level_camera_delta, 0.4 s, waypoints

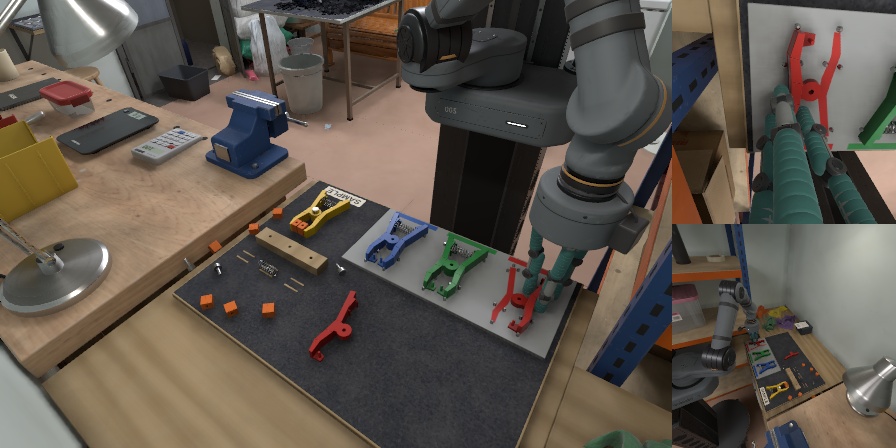R 278 495 394, 0 100 0, -99 0 -15, 25. Base. Camera 529, -4 65 76, 100 7 0

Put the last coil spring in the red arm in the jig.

R499473500500501500500 B500500500
